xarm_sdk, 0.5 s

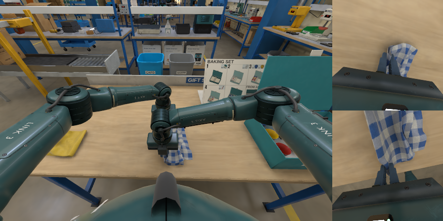R 371 8 65, 1 -4 -100, -3 -100 4, 11. L 537 6 62, 0 -5 -100, 0 -100 5, 8. Base. Head 0 43. Camera 112 0 557, 73 0 -68, 0 -100 0
right.set_servo_cartesian([370.8, 8.1, 65.0, 177.9, -0.4, -1.6])
right.set_gripper_position(81)
left.set_servo_cartesian([537.1, 5.9, 62.3, 176.9, -0.1, 0.2])
left.set_gripper_position(60)
base.move(0.0, 0.0, 0.0)
head.move(0.0, 42.9)

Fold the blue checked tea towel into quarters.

right.set_servo_cartesian([369.3, -1.6, 117.5, 179.1, -0.5, -1.2])
right.set_gripper_position(42)
left.set_servo_cartesian([535.5, -3.6, 114.8, 178.0, 0.4, -0.1])
left.set_gripper_position(42)
base.move(0.1, 0.1, 0.0)
head.move(0.1, 42.9)
